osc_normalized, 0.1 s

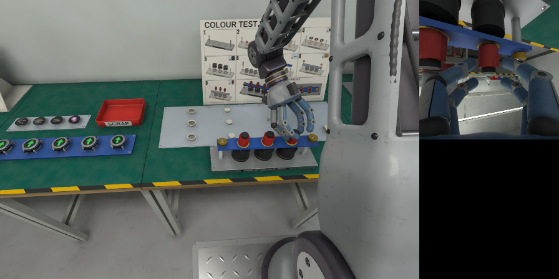R 644 -94 134, -71 -34 -61, 44 -90 0, 38, tips 18 -27 147, 18 27 147, -18 27 147, -18 -27 146. Base. Head -4 51. Camera 298 185 546, 63 -4 -78, -7 -100 0

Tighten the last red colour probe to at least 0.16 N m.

[0.001, -0.009, 0.000, 0.041, -0.041, 0.232, 0.39, 0.000, 0.000, 0.000, 0.000, 0.000, 0.000, 0.000, 0.000, 0.000, 0.000, 0.000, 0.000, 0.000, 0.000, 0.000, 0.000, 0.000]
